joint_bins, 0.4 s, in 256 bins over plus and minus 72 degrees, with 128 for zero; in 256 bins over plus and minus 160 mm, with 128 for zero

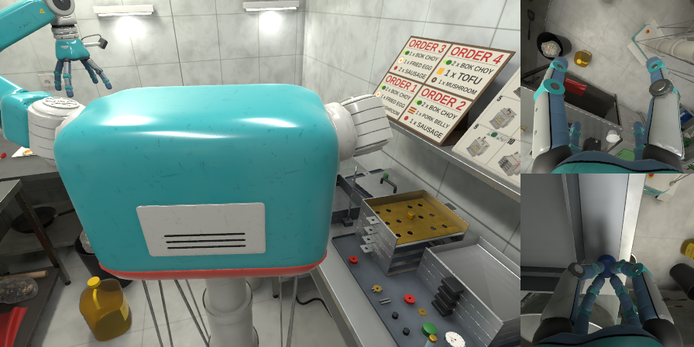R joints 60 28 -75 48 76 -66 -28, 548 -237 65, 1 -1 -100, 49 87 0, 16, tips 0 -15 124, 14 0 123, 0 15 123, -14 0 123. L joints 85 88 -54 99 -70 112 -54, 396 417 536, 0 0 -100, 0 -100 0, 126, tips 0 73 123, 73 0 123, 0 -73 123, -73 0 123. Torso joints 658. Base. Camera -473 -88 746, 86 0 -52, -2 -100 -2

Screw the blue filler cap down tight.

128 128 127 127 129 129 40 31 128 128 128 128 128 128 128 128 128 128 128 128 128 128 128 128 128 128 128 255 128 128 128 128 128 128 128 128 128 128 128 128 128 128 128 128
